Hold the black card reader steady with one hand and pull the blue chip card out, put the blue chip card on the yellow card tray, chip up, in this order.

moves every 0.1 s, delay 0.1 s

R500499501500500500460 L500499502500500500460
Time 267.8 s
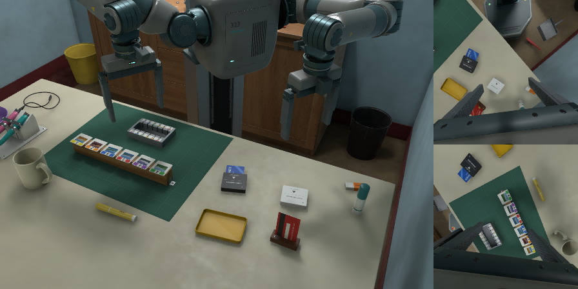C540 R443657471500600500413500451128e384567529 L558660456500600500587500549128e614605518

R504500502500501500460 L498500501501499501460
R510501502499502500460 L494501501502497501460
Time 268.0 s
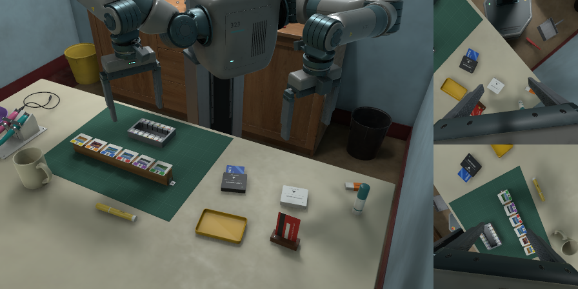C540 R443657471500600500413500451104e384567529 L558660456500600500587500549110e614605518

R521503501499504499483 L486503500505493503484
R533506500498507499500 L477505500508489505500
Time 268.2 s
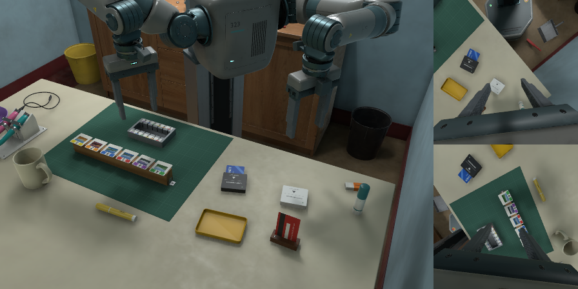C540 R445657471500600500412500452072e385566528 L556660456499600502586500551079e613605518

R544508500497510499500 L469508500511486508500
R550511500497511499500 L465510499512484510500
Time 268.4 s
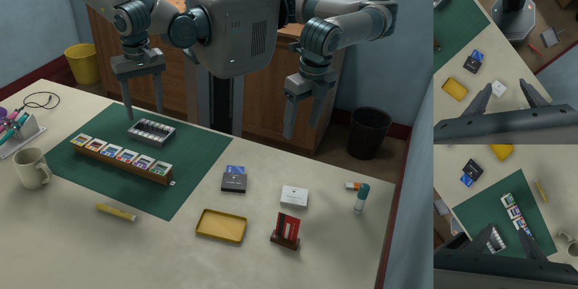C540 R451658471501600499410500456073e387565525 L552661455496600507583500557079e610606516

R553512500497512498500e536482463 L463512499512483511500
R553513500497512498500e535488460 L463512499512483511500
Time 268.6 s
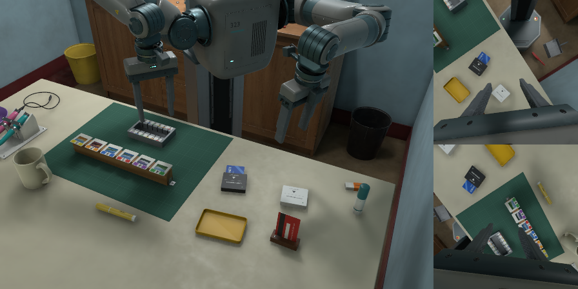C540 R459660471500600497407499462073e393561520 L546663455489599513577500564079e606609514

R552514500496512498500e535494457 L462513498511483512500
R552515501496512498500e535499454 L462514498511483512500
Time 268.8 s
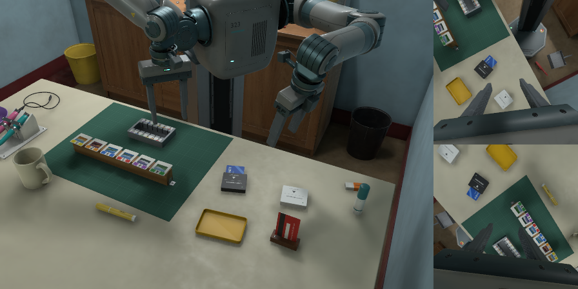C540 R468662470500600495405499469073e400558514 L540665454481596519570500571079e602612512

R552517501496512498500e536504451 L463515497510482513500
R552518500496512498500e539507450 L465516497509482514500
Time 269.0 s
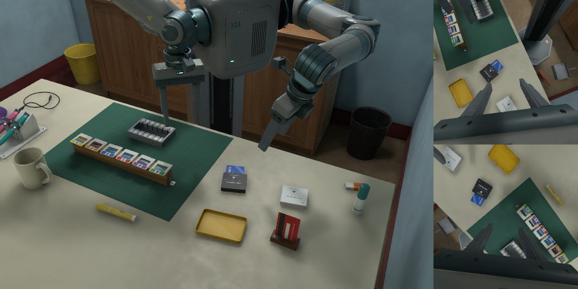C540 R476665470500600493403499476073e406557507 L534668454473594523563499578079e598616510

R551520500497512498500e542510450 L466518497508482514500
R551522500497512498500e545512450 L467519496508483515500
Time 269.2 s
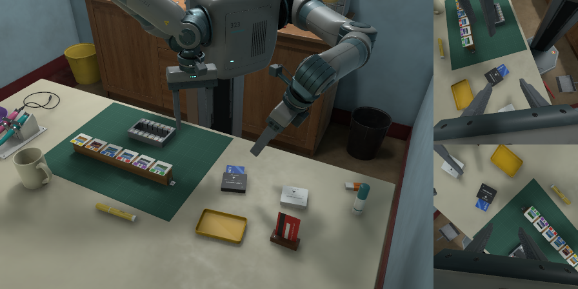C540 R484668470500600491402498482073e413557499 L528671453463590524554500584079e597621509

R548525500496512498500e547516450 L468521496507483515500
R546528500496512498500e548521451 L470523496506483515500
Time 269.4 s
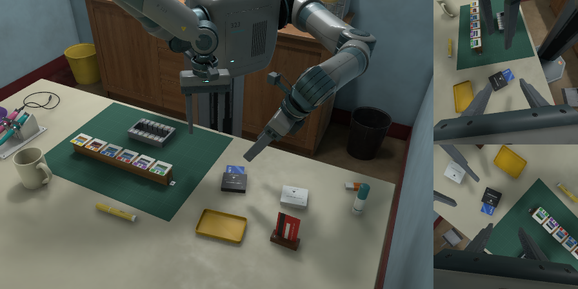C540 R492672470500599489401498489073e421558491 L522674452454585524546500589079e597626509

R544532501496512498500e548526451 L473524496506482516500
R541535501496512498500e548533452 L476526497505482516500
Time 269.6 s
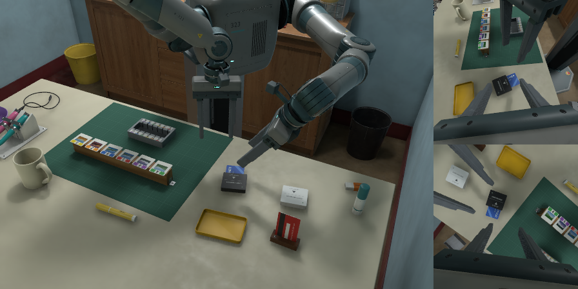C540 R500677470499599487400499496073e429560483 L517678451444580522537500593079e598632509

R535536501497511499500e543537456 L480525497504483515500
R528534501497510499500e535539462 L484523497503485514500
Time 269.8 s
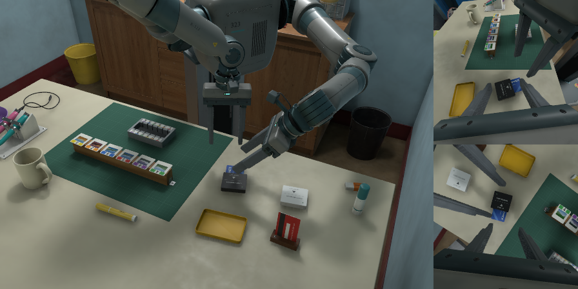C540 R506683470498599485400499503073e437565475 L513683450435574518527500596079e600639510

R520528501498508499500e525535470 L488518498502489511500
R512520501498506499500e514528479 L492513499501492508500
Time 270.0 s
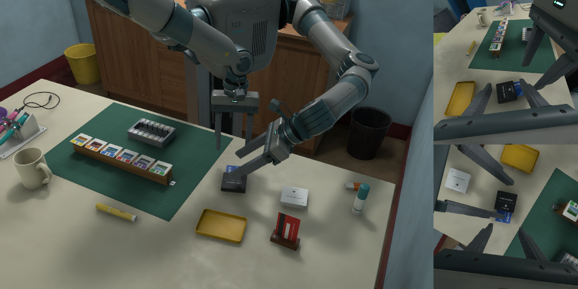C540 R511689470497599484400499509073e444571468 L511687450429569514519500598079e604645512

R507512501e506519486
L498503501
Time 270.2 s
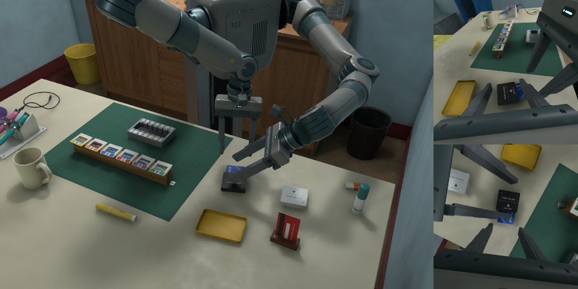C540 R513692470497599483401499513073e448576464 L509689449425565511515500599079e605650513

L500500501500499501500
hold
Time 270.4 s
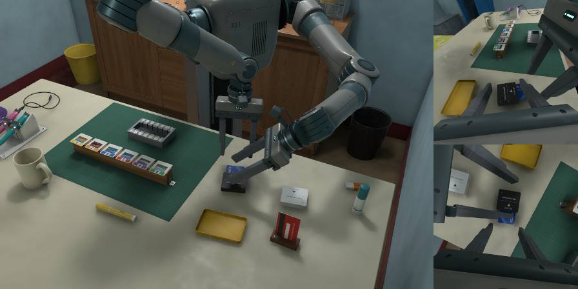C540 R513693470497599483401500513073e448578463 L509689449425565510513500599079e606651514

hold
hold
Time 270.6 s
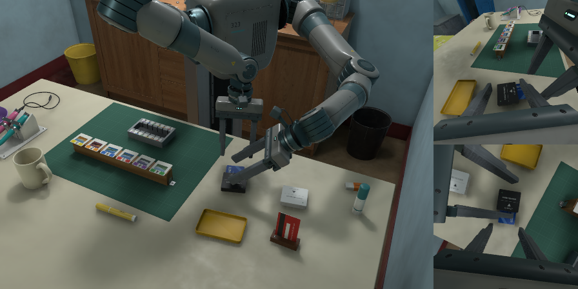C540 R513693470497598483401500513073e448578463 L509690449424564510513500599079e606652514

hold
hold
R500498502 L500498503
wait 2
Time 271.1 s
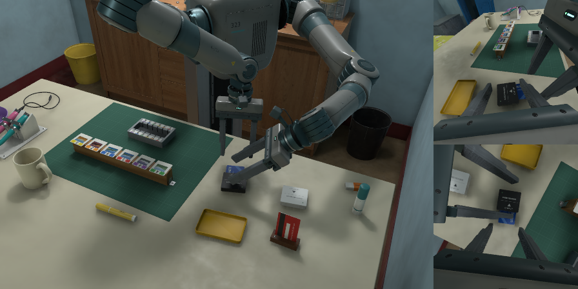C540 R513693470497599483401500513073e448578463 L509690449424564510513500599079e606652514

hold
hold
R500501501 L500505501
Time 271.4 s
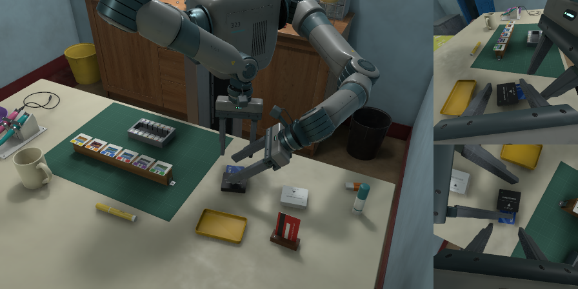C540 R513693470497599483401500513073e448578463 L509689449424564510513500599079e606652514

R500503500 L500511501
R500507500 L500519501
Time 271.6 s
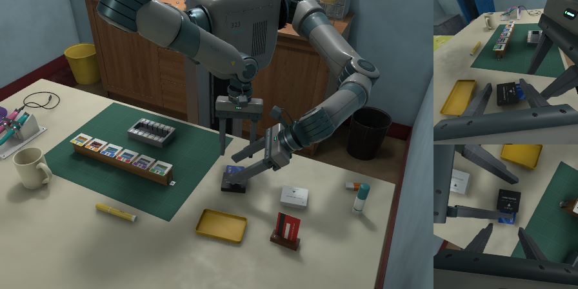C540 R513693470497598483401500513073e448578463 L509690449424564510513500599079e606652514

R500510499 L500521501499500500500
R500512498 L500519501
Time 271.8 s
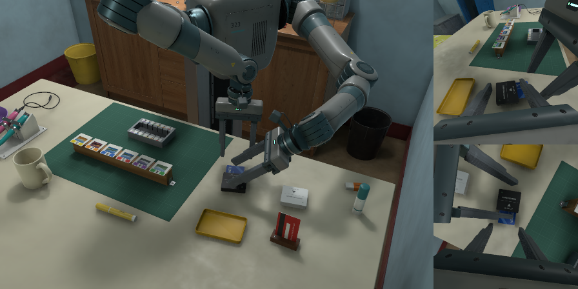C540 R513695469497599483401500513073e448579462 L509694449424564510513500599079e606654514

R499513497 L500514502
R499512496
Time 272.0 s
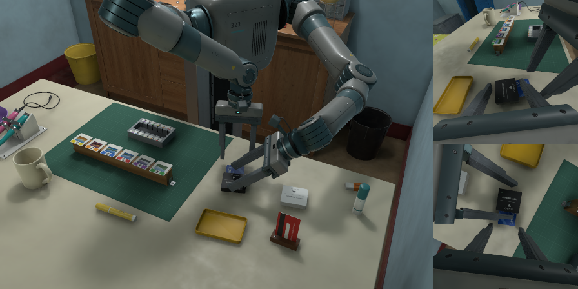C540 R513697469497599483401500513073e449580462 L509697449424564510513500599079e605656515

R499511495 L500502502500500500481
R499510494
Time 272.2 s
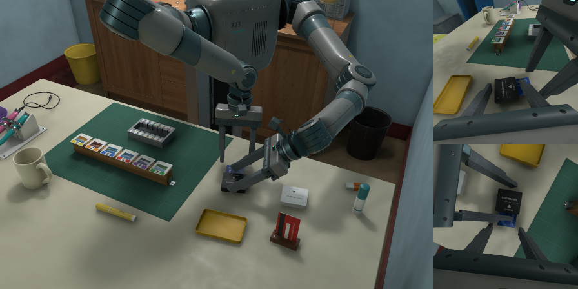C540 R513699468497599483401500513073e450581461 L509698449424564510513500599078e605657515

R499508493
R499505494
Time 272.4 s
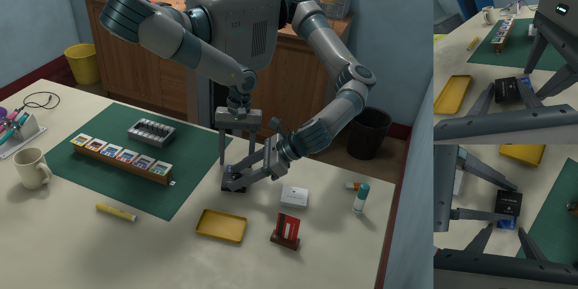C540 R513701467497599483401500513073e450583460 L509698449424564510513500599064e605657515

R500502495 L500499501500500500494
R500501498
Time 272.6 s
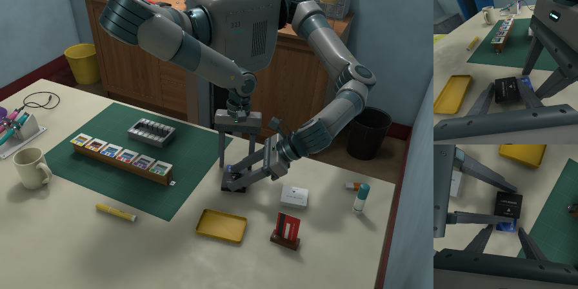C540 R512702465497599483401500513073e449584459 L509698449424564510513500599064e605657515

hold
hold
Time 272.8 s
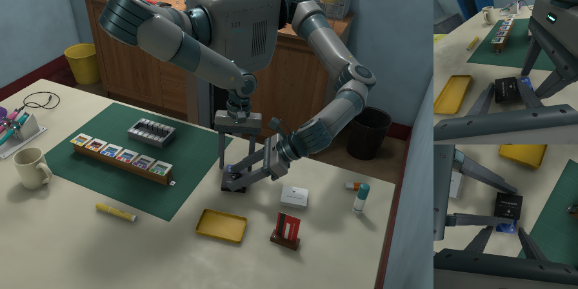C540 R512702465497599483401500513073e449584459 L509698449424564510513500599064e605657515

R500499501499500499477
hold
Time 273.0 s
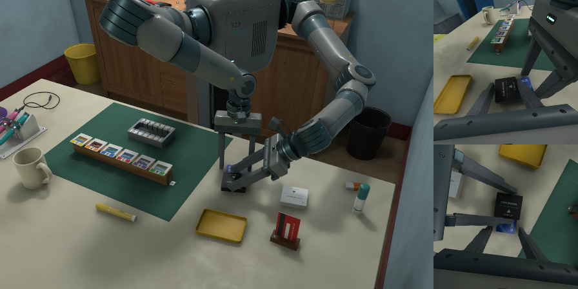C540 R512702465497598483401500513073e449584459 L509698449424564510513500599064e605657515

hold
R501499502500500500500
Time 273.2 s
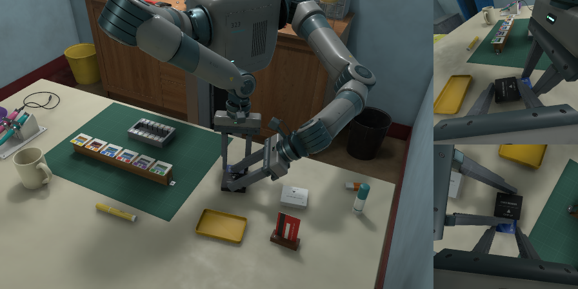C540 R512702465498598482401501513054e449584459 L509698449424564510513500599064e605657515

hold
R501499502500500500495
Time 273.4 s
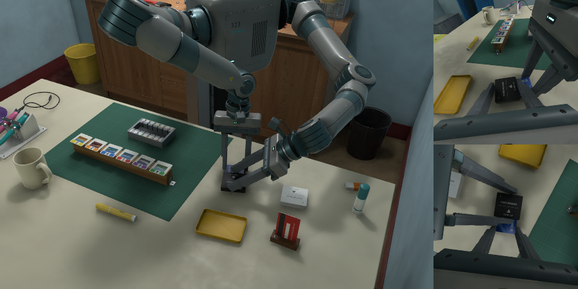C540 R512702465498598482401500513053e449584459 L509698449424564510513500599064e605657515

hold
R500499502500500500500
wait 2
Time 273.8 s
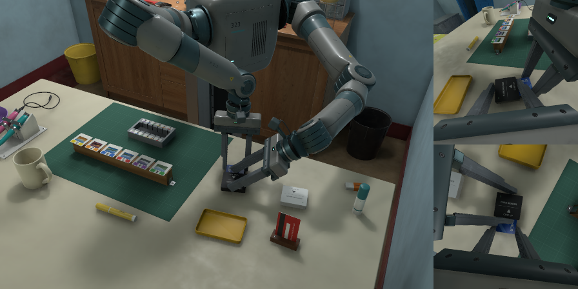C540 R512702465498598482401500513053e449584459 L509698449424564510513500599064e605657515

R501499505
R502499509
R503499517
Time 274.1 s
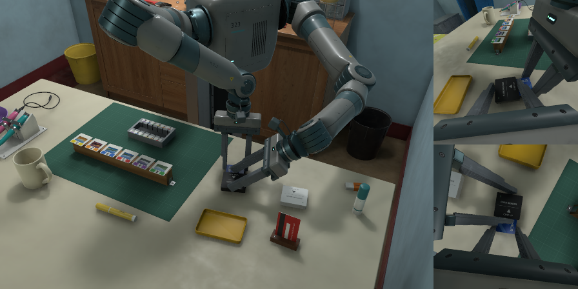C540 R512702465498598482401500513053e449584459 L509698449424564510513500599064e605657515

R503499524
R504499530e514502497
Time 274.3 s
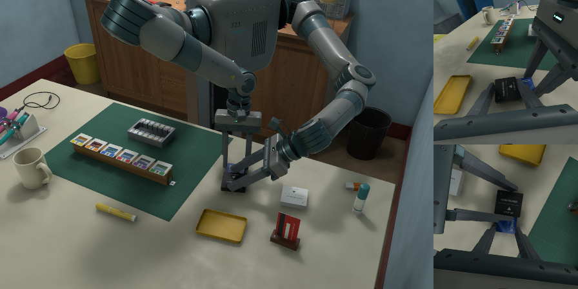C540 R513702467498598482401500514053e450584459 L509698449424564510514500599064e605657515

R504499534e513508494
R505499535e512514491
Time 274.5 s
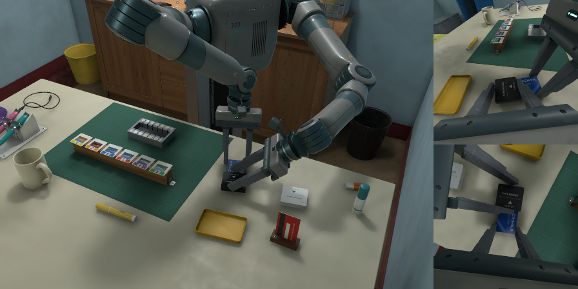C540 R513702472498598482401500513053e453583459 L509698449424564510514500599064e605657515

R505499532e514513492
R504498524
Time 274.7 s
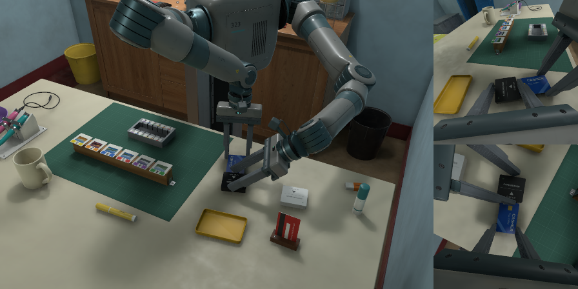C540 R514702478498598482401500513053e455585458 L509698449424564510513500599064e605657515

R503497515
R502497508
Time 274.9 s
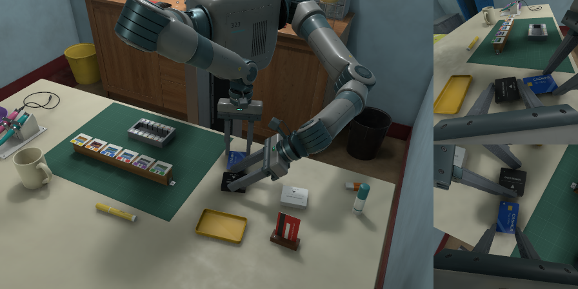C540 R515702481498598482401500513053e458587457 L509698449424564510513500599064e605657515

hold
hold
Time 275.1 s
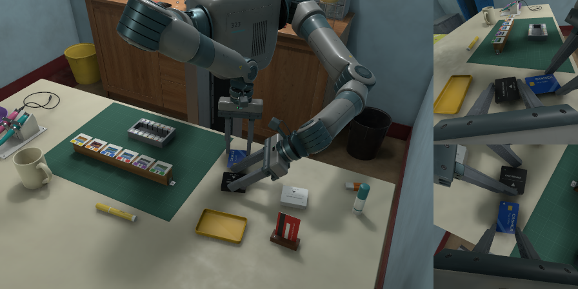C540 R515702482498598482401500513053e459586457 L509698449424564510513500599064e605657515

hold
R500499501 L501499502500500500510
hold
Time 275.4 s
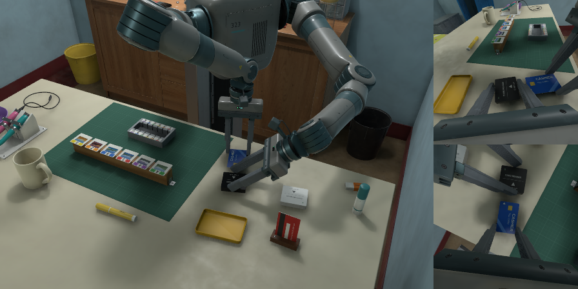C540 R515701483498598482401500513053e459586457 L509698449424564510513500599064e605657515

L501498502
R500497501 L504493501e501494499
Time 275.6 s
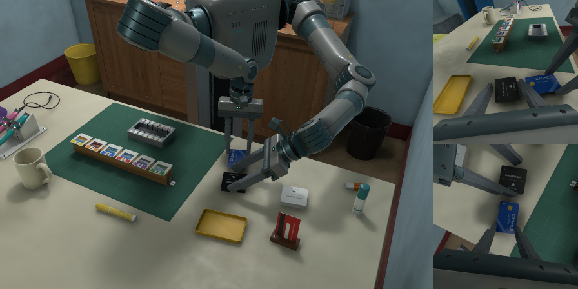C540 R515701483498598483401500513053e459586457 L509698449424564510513500599074e605657515

R500495501501500500500 L509485500e504489498
R500491501 L518472497e508482498
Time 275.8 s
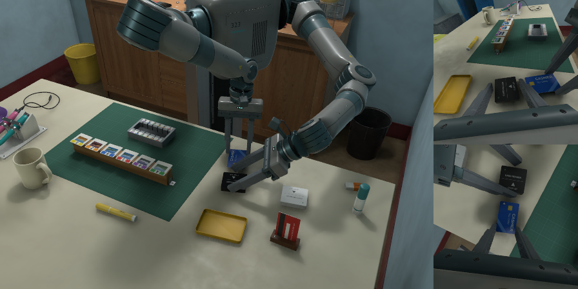C540 R515701483498598483401500513053e459586457 L509698449424564510513500599074e606657515

R501489502 L526462495e511478499
R501487502501500500500 L532455491e510473498
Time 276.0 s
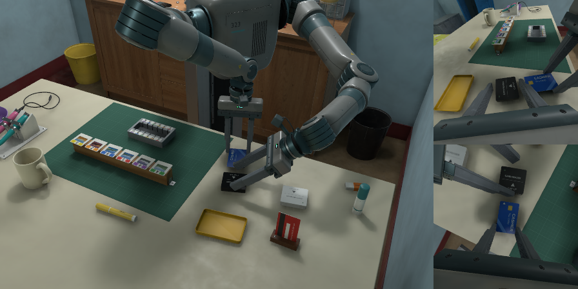C540 R515700482498599483401500513053e457585457 L511695449424564510513500599074e607654515

R501487501 L537455489
R500488499501499500500 L540458486
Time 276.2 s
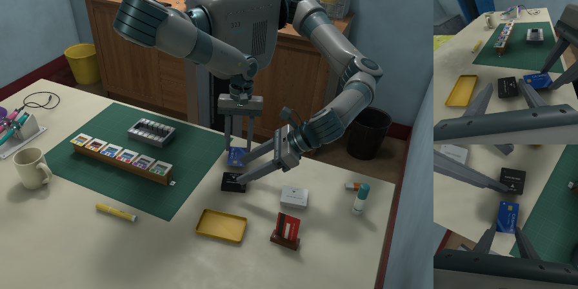C540 R515698483498599484401500513053e457584458 L516688447424564510513500599074e610650515

R498489496501497500500 L542462484
R497490491501494500500 L545466482
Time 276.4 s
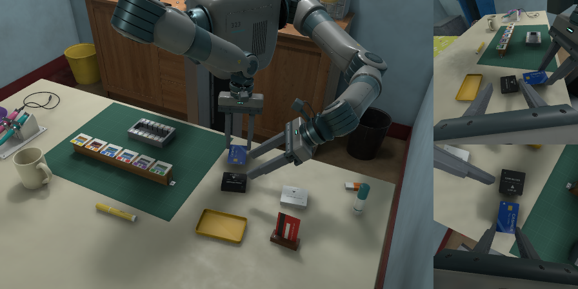C540 R515696482498599484401500513053e455583459 L523681445424564510513500599074e611645515

R495492485501491500500 L547472482
R494492478502487500500 L544478483
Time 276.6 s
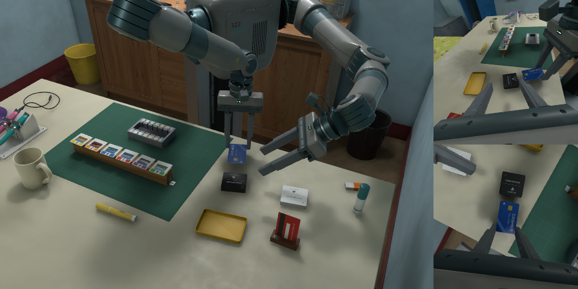C540 R515695481499599485401500510053e452582460 L530675442424564510513500599074e612641514

R492492472502484500500 L539484486
R490492467502481501500e461511504 L529489491
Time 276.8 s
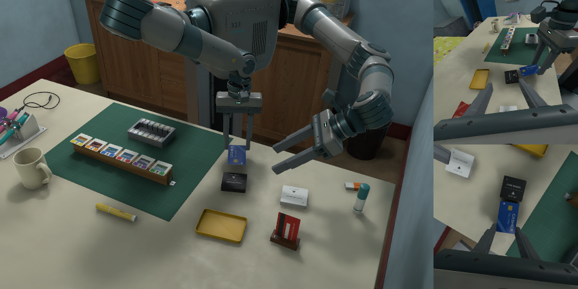C540 R514694478500599486400500504053e447582461 L538671438424564510513500599074e611638514

R489493464502478501500 L520493495
R488493461501477501500 L511496498
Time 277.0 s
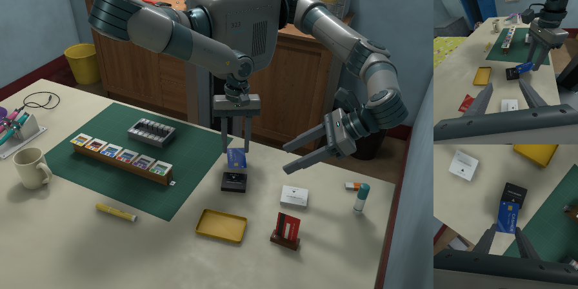C540 R512693472501599488400500493053e441583462 L543669436424564510513500599074e609636513

R488494460501476501500
R488495460501477501500 L502499502
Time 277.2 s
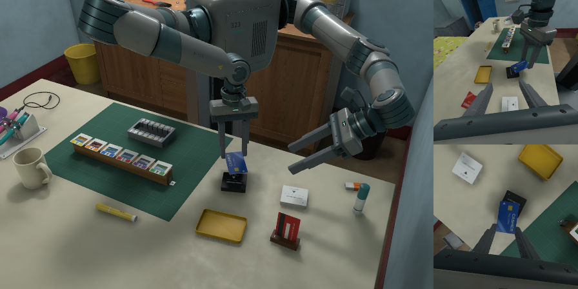C540 R510692466502599489402500480053e434586463 L546668435424564510513500599074e609635513

R488496460502477501500
R488496460502476501500 L501499502
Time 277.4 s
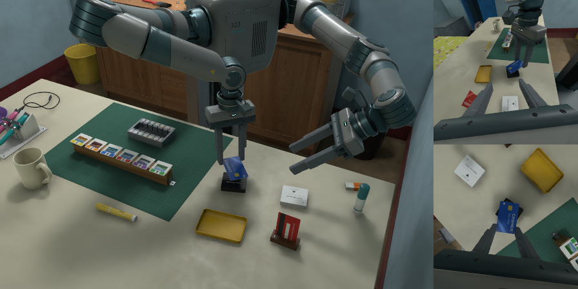C540 R508691459503600491406500467053e429587464 L546668435424564510513500599074e609634513

R487497460502476502500e486516499
R487498460501476502500
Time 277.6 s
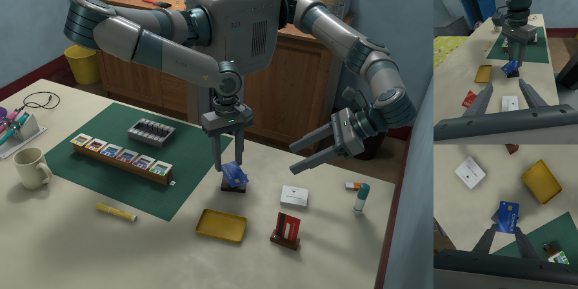C540 R506690452504600493411500455053e426590464 L546668435424564510513500599074e609634513

R487498460501477502500
R488498460501477502500e502503498
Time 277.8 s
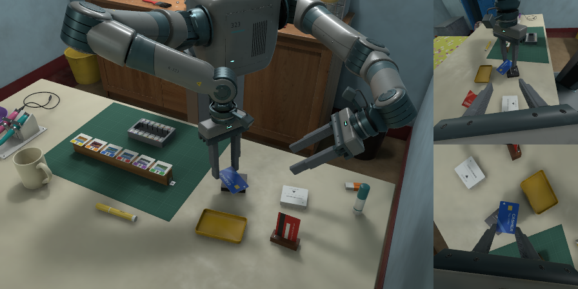C540 R504690445504600495418500443053e423592464 L546668435424564510513500599074e609634513

R487499461501476502500e505499498
R487500460501476502500
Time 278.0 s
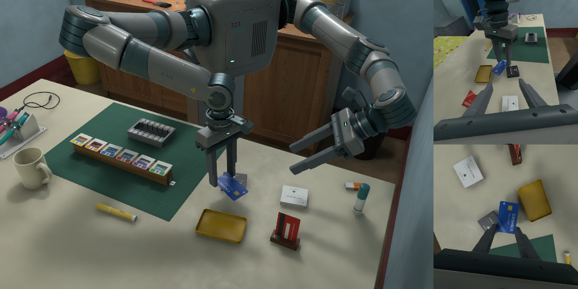C540 R502690438504600496426500433053e423594464 L546668435424564510513500599074e609634513

R487500460501476502500
R487502460501477503500
